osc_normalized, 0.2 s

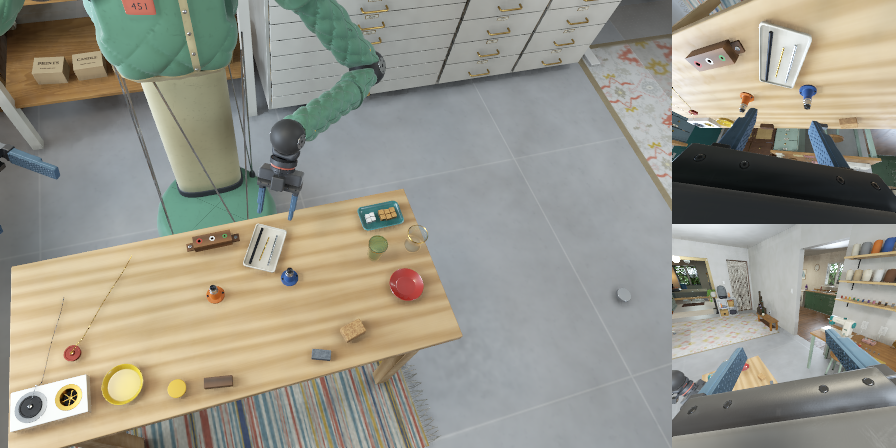R 668 -226 668, 55 83 -7, 82 -52 25, 110. L 496 171 168, 52 -28 -81, 47 88 0, 72. Camera 1116 52 1292, -43 21 -88, 27 96 9

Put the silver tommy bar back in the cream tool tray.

done
